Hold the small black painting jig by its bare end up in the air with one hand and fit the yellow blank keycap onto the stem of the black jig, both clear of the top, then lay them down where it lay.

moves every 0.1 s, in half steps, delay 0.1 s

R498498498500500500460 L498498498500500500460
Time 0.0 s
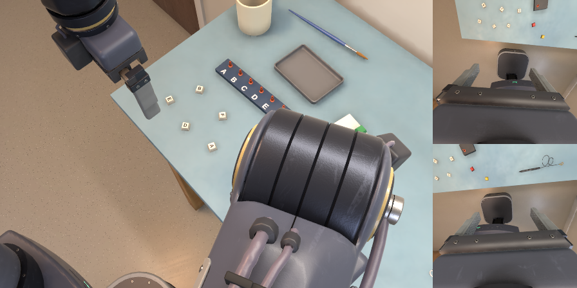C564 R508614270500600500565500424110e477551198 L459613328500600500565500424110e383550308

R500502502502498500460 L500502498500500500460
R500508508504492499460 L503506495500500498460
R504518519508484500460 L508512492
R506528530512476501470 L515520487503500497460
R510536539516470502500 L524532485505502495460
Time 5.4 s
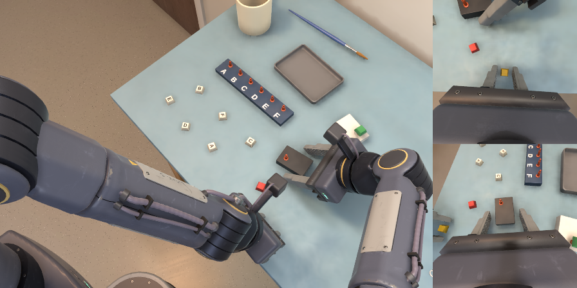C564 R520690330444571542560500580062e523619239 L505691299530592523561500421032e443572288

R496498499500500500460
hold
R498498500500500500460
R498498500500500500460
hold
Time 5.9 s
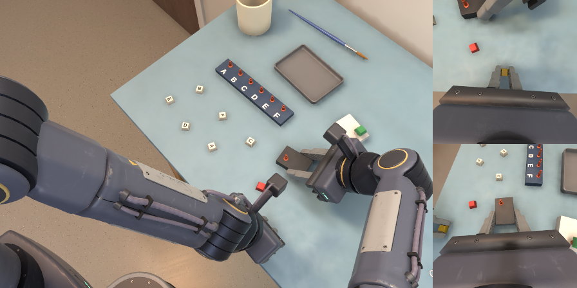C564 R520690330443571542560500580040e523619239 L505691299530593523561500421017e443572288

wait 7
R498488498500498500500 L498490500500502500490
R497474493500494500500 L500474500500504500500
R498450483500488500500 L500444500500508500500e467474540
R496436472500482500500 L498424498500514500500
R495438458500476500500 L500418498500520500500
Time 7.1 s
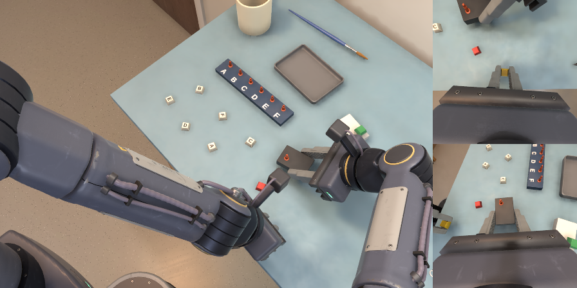C564 R520684328441571539555500584040e523616238 L505684299531593522558500418017e440569291

R494450445502470500500 L503426497500526500500
R496468438502468500500 L505444495500530500500
R497476432500464500500 L506454493500534500500
R497480430498464502500 L504462493500536500500
R497480430500466502500 L504462493500536500500
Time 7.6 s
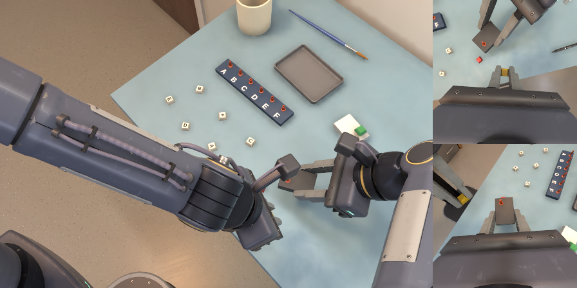C564 R520674312433571521529500596040e524610234 L507668298535593513534500406017e428563302

R498482434500468500500 L506464493500536500500
R499482440500470500500 L506468493500534500500
R498486454500476500500 L512476494500530500500
R498492471500486500500 L517486496500524500500
R499494485 L526498495500518500500
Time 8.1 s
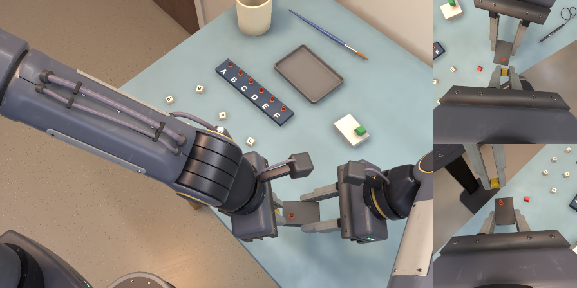C564 R519670298430571504505500600040e524607230 L509660296537593502505500400017e423563312

L527508498498510500500
L523510497498506500500
R496498499500500502500 L515506499
L506502499
hold
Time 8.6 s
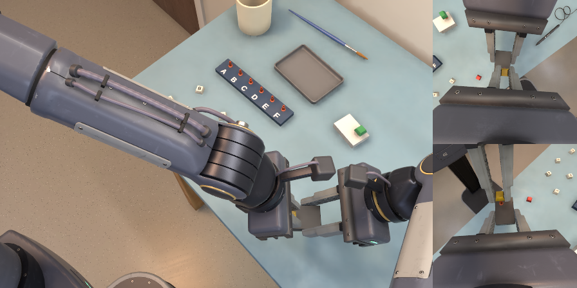C564 R519670297429571502503500600040e524607229 L515662296537593499498500400017e427568315

L498498500
hold
L498498500502502500500
L498498498504502501500
L500500498506504501500
L500502498
hold
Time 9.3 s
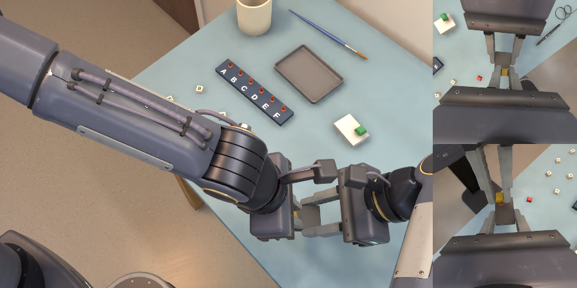C564 R519670297429571502503500600040e524607229 L515662296537593500496502400017e428568314

L496502499
L496504499
L498504500
L498506500
L498508500
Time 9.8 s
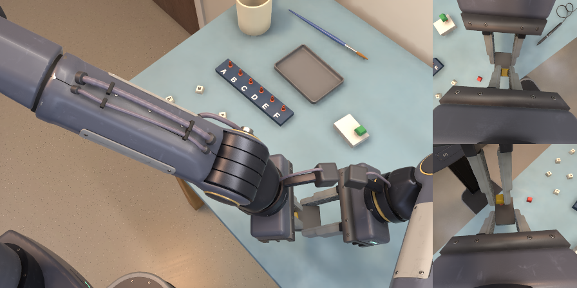C564 R519670297429571502503500600040e524607229 L516663295537593501496503400017e429568314

L496510499
hold
hold
L498500500
L498496500
